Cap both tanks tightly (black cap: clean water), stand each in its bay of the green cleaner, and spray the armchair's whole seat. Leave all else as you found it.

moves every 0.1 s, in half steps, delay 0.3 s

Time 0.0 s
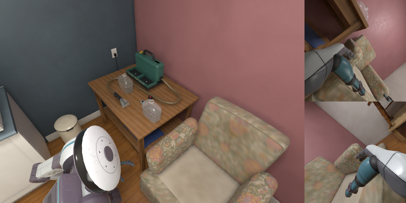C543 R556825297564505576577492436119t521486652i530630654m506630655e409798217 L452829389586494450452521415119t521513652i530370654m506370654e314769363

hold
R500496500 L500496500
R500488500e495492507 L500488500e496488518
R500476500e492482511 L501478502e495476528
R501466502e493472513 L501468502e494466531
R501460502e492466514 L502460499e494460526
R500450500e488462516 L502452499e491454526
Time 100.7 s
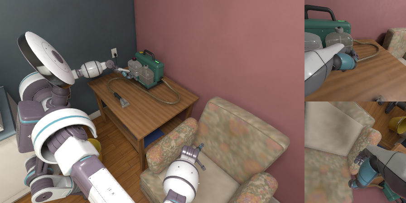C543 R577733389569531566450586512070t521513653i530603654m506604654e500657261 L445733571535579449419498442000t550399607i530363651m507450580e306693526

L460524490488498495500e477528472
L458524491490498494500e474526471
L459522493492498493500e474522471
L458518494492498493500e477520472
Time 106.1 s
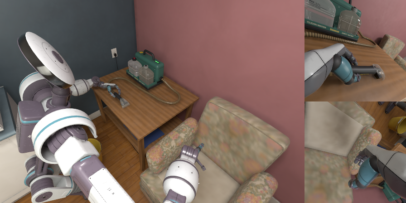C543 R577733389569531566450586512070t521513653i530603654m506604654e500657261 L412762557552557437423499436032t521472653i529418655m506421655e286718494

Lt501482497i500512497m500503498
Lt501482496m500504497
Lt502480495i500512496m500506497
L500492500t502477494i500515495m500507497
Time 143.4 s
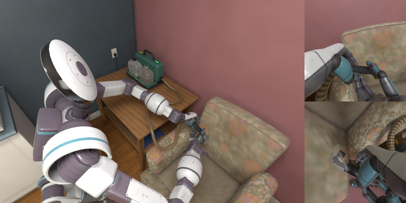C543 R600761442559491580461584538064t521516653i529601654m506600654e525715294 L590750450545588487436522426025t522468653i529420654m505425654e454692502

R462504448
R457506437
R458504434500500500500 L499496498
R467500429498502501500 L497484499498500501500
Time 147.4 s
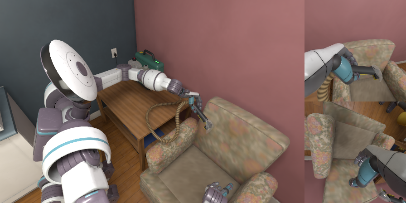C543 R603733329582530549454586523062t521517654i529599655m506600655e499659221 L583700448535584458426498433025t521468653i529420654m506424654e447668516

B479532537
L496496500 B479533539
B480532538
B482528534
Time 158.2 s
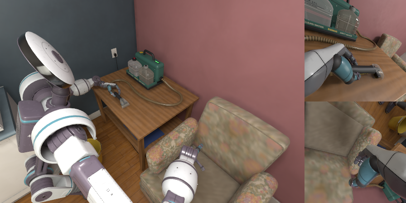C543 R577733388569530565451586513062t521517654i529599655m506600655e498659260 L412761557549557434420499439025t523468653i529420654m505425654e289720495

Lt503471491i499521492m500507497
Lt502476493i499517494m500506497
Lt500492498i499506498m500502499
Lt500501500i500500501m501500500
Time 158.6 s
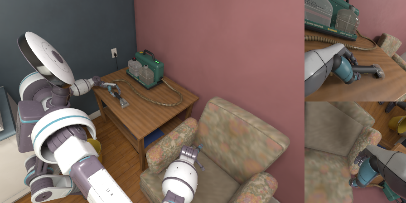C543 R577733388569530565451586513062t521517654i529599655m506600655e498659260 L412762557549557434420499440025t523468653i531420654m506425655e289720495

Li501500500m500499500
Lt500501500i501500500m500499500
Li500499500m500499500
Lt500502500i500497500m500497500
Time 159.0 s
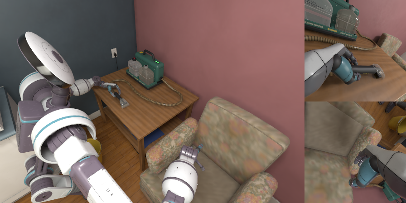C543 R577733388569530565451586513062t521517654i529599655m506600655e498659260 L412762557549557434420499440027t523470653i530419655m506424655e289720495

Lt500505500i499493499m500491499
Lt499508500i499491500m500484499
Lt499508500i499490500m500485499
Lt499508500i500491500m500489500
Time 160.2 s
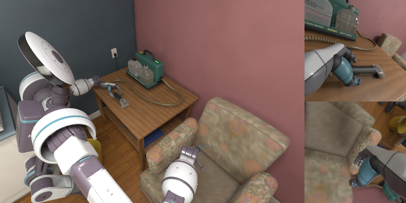C543 R577733388569530565451586513062t521517654i529599655m506600655e498659260 L412761557549558434420499440058t521482653i530403654m506403654e288719495

L479424528
L482434524
L488454516
L493476508
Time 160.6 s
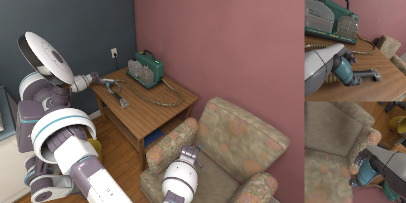C543 R577733388569530565451586513062t521517654i529599655m506600655e498659260 L408748562549558435420499440058t521482653i530403654m506403654e285713499

L499492503
hold
L500500500
hold
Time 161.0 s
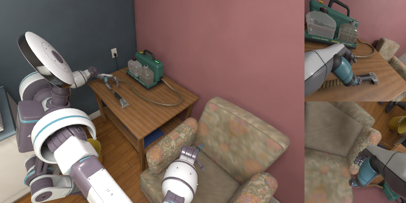C543 R577733388569530565451586513062t521517654i529599655m506600655e498659260 L406740565549558435420499440058t521482653i530403654m506403654e284710501

Lt510494501i500490500m500509500
Lt516484502i499490501m499509503
Lt515474497i500485500m500518494
Lt513465489i500488500m501518494
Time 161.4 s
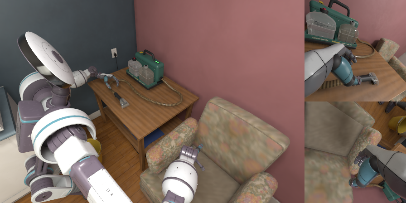C543 R577733388569530565451586513062t521517654i529599655m506600655e498659260 L406739565549558434420499440058t521482653i530403654m506403654e284710501

Lt510465485i500489499m501517493
Lt507467481i500492499m501516491
Lt503471477i500493499m501516490
Lt501474477i500495500m501515490
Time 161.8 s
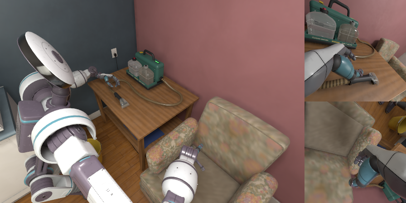C543 R577733388569530565451586513062t521517654i529599655m506600655e498659260 L406739565549558434420499440023t542448647i530384655m506425650e284710501

Lt500480481i500496500m500513489
Lt499485486i500495499m501513488
Lt500491491i500494498m500512487
Lt501496495i500494499m500511487
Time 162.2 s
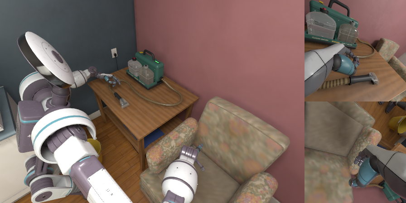C543 R577733388569530565451586513062t521517654i529599655m506600655e498659260 L406739565549558434420499440000t546414624i530376654m507443639e284710501

Lt502498497m500509486
L501498502t502499499i501496499m500508487
L508490514504498503500t502499498i501496498m500504489
L518476531509494504500m500501492e503474526
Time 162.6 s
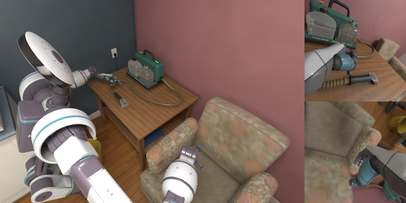C543 R577733388569530565451586513062t521517654i529599655m506600655e498659260 L406739565549558434420499440000t547399609i530367652m507461620e284710501

L532454557517490509500i500498499m500499494e509456545
L543438581524486514500m500499494e517442559
L549428592528482514500m500499494e526436566
L550428593531482515500m500498495
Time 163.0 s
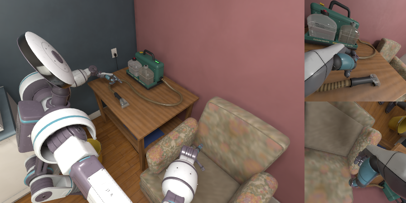C543 R577733388569530565451586513062t521517654i529599655m506600655e498659260 L409736570549561438422500438000t549399608i531366652m508466606e285705506

L550430593529482516500m500498495
L549430592528482514500m500498495
L549434592530482513500m500498495e565490542
L552440592530482513500m500497495e588526530
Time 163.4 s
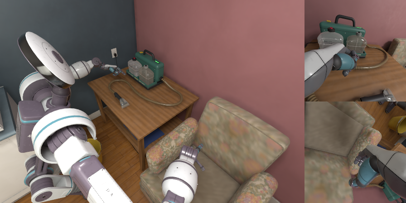C543 R577733388569530565451586513062t521517654i529599655m506600655e498659260 L417725587548575454428504431000t549399608i531366652m508464599e290695516

L554450596529480516500m500497496e600528531
L559458600529480516500m500497496
L561470604531482515500m500497496
L563478607533482514500m500497496
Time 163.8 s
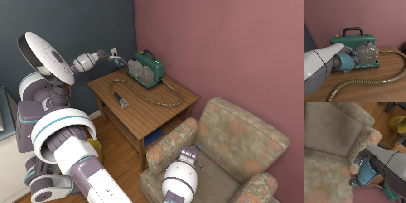C543 R577733388569530565451586513062t521517654i529599655m506600655e498659260 L427712607544586475436511424000t549399608i531366652m508461593e303691526

L562488610534482515500m500497496
L565492610532480516500m500497496
L565494610532480516500m500496496
L565494608532482516500m500496497
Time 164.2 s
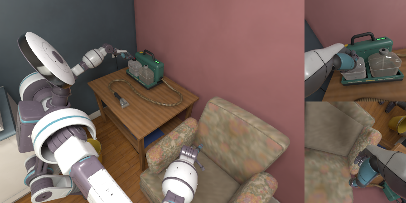C543 R577733388570530565451586513062t521517654i529599655m506600655e498659260 L440704632535594501445522420000t549399608i531366652m508456586e331690535

L556504590528486514500m500497497
L542518566524488510500
L522532538515492506500
L508538514
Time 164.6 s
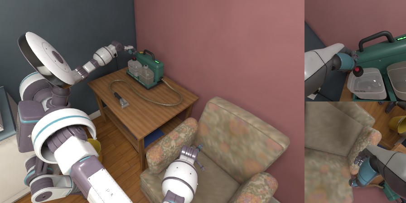C543 R577733388570530565451586513062t521517654i529599655m506600655e498659260 L451703653525595521451531418000t549399608i531366652m508452582e350686538

L501534502
L502528499i500496498
L503516501i501493497
Li501492496
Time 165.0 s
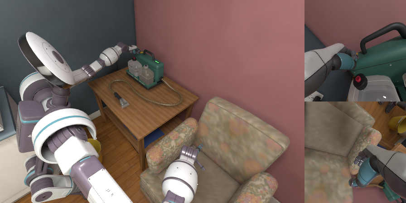C543 R577733388569530565451586513062t521517654i529599655m506600655e498659260 L456707663519593531454536419000t549399608i531365652m508450580e362684538

L503504501i502492496
L503492501i502495497
L497470495
L490450487i501500500
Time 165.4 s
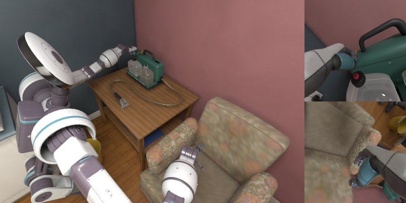C543 R577733388569530565451586513062t521517654i529599655m506600655e498659260 L456710663520593533454538420000t549399607i531360649m508450580e362686537

L471438468499502498500i499503501
L452442447498504497500i499503501e410504503
L437446432496506497500
L433448425496508497500
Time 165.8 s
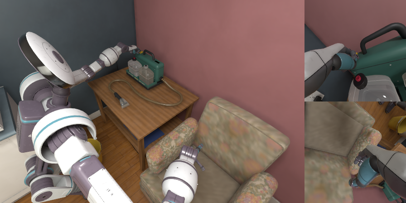C543 R577733388569530565451586513062t521517654i529599655m506600655e498659260 L456705662519593532454537419000t549399607i532360649m508450580e360685538

L432450424494508497500
L432448424494508497500
L435450426
L438454431495506498500
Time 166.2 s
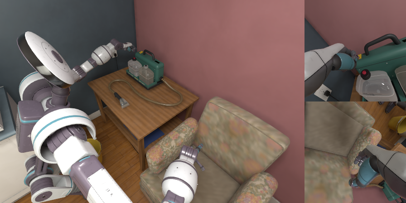C543 R577733388569530565451586513062t521517654i529599655m506600655e498659260 L444693649522593531452538421000t549399608i531367652m508450580e339686537

L450462443495506498500
L462470457496506497500e438470491
L478484473e460478495
L489492488e480486497
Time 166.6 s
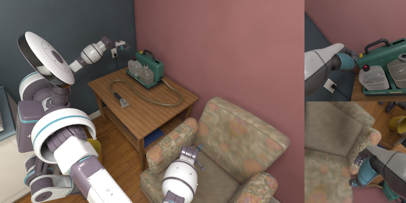C543 R577733388569530565451586513062t521517654i529599655m506600655e498659260 L430681633525593528449537422000t549399608i531367652m508450580e314681534

L495498496
hold
hold
hold
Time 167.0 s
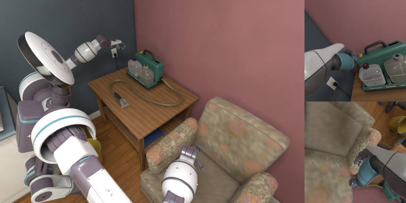C543 R577733388569530565451586513062t521517654i529599655m506600655e498659260 L426678628526593527448537423000t549399608i531367652m508450580e308679533

L491500475t501510512i500509503m500502512
L483500450t487561543i499533503m499481558
L475498431t479578543i499526501m498453569
L473498428t481569526i500511498m498450549
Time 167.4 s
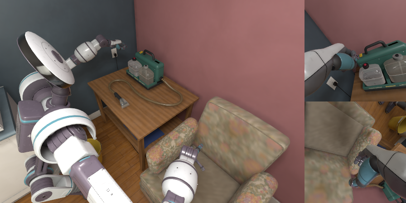C543 R577733388569530565451586513062t521517654i529599655m506600655e498659260 L425678627526593526448537423000t549399608i531367652m508450580e308678533

L480498445t484542506i500494499m499465516
L491500468t489526500i500490499m500474504
L499502489t493519499i500489499m500478502
L499502498t497515499i500489500m500482501
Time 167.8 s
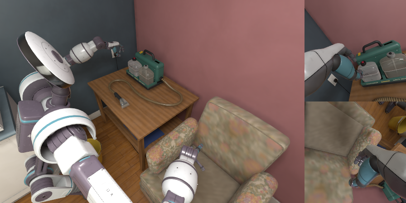C543 R577733388569530565451586513062t521517654i529599655m506600655e498658260 L421678615527593527448537423047t532471653i530396655m506412650e296674529

Lt499513499i500490500m500488500
Lt500511499i500494501m500489500
Lt500509499i500495500m500491500
Li500495499
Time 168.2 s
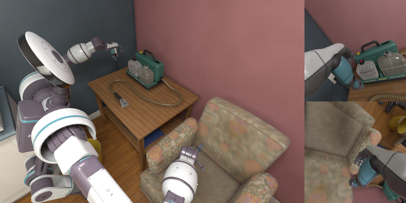C543 R577733388569530565451586513062t521517654i529599655m506600655e498659260 L420678611526593526448537423098t522501653i530382654m506382654e292672528

hold
hold
hold
hold
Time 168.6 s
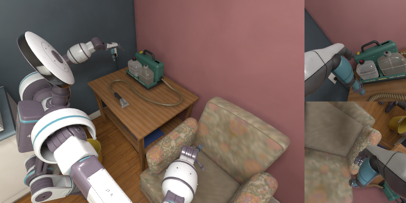C543 R577733388569530565451586513062t521517654i529599655m506600655e498659260 L420678611526593526448537423119t521514652i530372654m506370654e292672528

hold
hold
hold
hold
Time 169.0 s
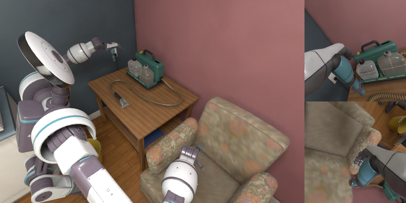C543 R577733388569530565451586513062t521517654i529599655m506600655e498659260 L419678611526593526448537423119t521514652i530371654m506370654e292672528

hold
hold
hold
hold
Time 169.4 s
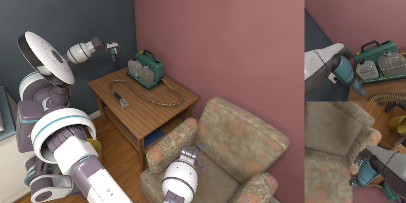C543 R577733388569530565451586513062t521517654i529599655m506600655e498659260 L420678611526593526448537423119t521514652i530371654m506370654e292672528

hold
hold
hold
hold
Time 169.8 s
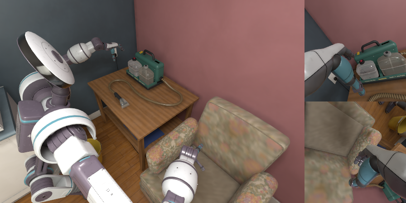C543 R577733388569530565451586513062t521517654i529599655m506600655e498659260 L420678611526593526448537423119t521514652i530371654m506370654e292672528

hold
hold
hold
hold
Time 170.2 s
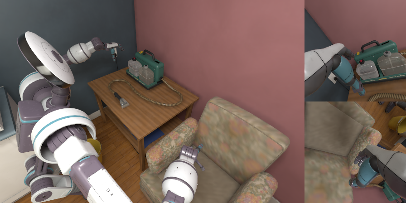C543 R577733388569530565451586513062t521517654i529599655m506600655e498659260 L420678611526593526448537423119t521514652i530371654m506370654e292672528

done
